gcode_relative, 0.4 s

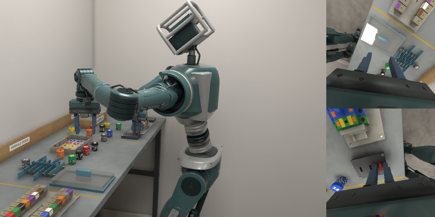R 370 -187 914, -1 1 -100, -99 -16 1, 17. L 327 370 1080, -1 0 -100, 90 43 -1, 50. Base. Camera -358 1384 1457, 34 -91 -23, -93 -35 4

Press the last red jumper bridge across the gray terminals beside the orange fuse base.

T1 G91 G1 X-0.2 Y0.7 Z-1.2
